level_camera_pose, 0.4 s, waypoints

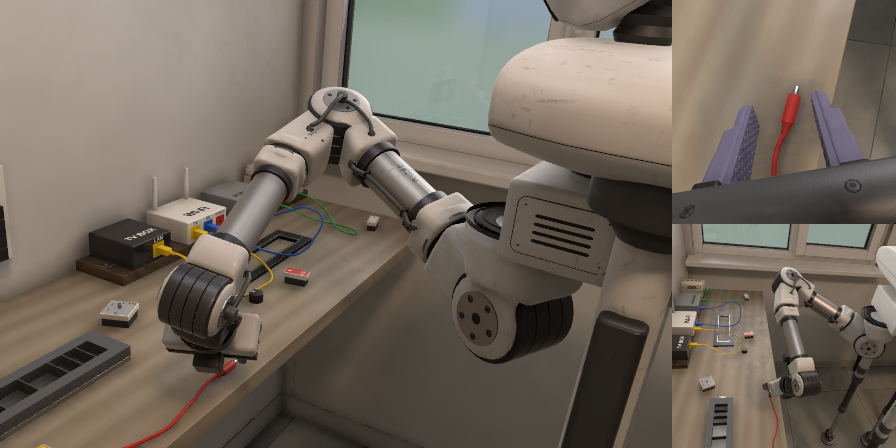R -116 479 749, 3 72 70, 100 1 -4, 42. Base. Camera 519, 3 35 94, 100 -8 0
R471620437503572570600501496042 B500500500

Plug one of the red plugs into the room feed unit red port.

R472626440501572570600501498042
